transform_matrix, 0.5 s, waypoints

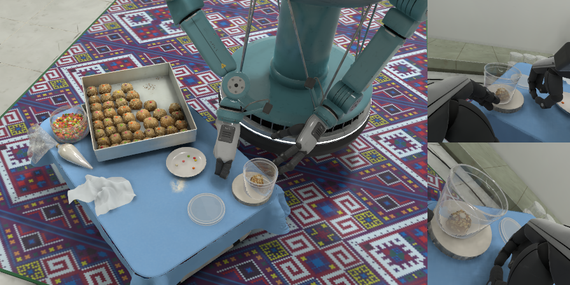R 410 -115 14, 2 -2 -100, 100 1 2, 0, tips 18 37 106, 19 53 108, 7 43 69. L 325 -9 38, 12 -76 -64, -99 -16 0, 95, tips 15 8 124, 21 -102 125, 4 -102 126. Camera 1102 39 851, -67 -18 -72, -28 96 2
right matrix: -0.006 1.000 0.020 0.410 1.000 0.006 -0.023 -0.115 -0.023 0.020 -1.000 0.014; gripper: 0.000; thumb: 0.018 0.037 0.106; index: 0.019 0.053 0.108; middle: 0.007 0.043 0.069
left matrix: 0.100 -0.987 0.122 0.325 -0.628 -0.158 -0.762 -0.009 0.772 0.000 -0.636 0.038; gripper: 0.095; thumb: 0.015 0.008 0.124; index: 0.021 -0.102 0.125; middle: 0.004 -0.102 0.126

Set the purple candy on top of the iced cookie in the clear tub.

right matrix: 0.100 0.995 0.016 0.428 0.995 -0.100 -0.025 -0.094 -0.023 0.019 -1.000 0.013; thumb: 0.018 0.039 0.105; index: 0.019 0.051 0.107; middle: 0.007 0.043 0.070
left thumb: 0.015 0.008 0.125; index: 0.022 -0.102 0.126; middle: 0.004 -0.101 0.125
